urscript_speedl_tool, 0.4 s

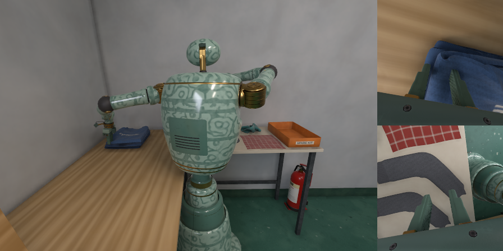R 279 299 1258, 7 99 -12, -3 -11 -99, 30. L -605 498 1228, -14 99 9, 3 -9 100, 33. Base. Camera 1357, -1 31 95, 100 4 0

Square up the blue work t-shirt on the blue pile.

speedl(in_tool([0.000, 0.000, 0.000, 0.00, 0.00, 0.00]), a=5) # right
rq_move(186) # right
speedl(in_tool([0.000, 0.002, 0.001, -0.02, 0.00, 0.00]), a=5) # left
rq_move(192) # left
set_base([0.000, 0.000, 0.000])
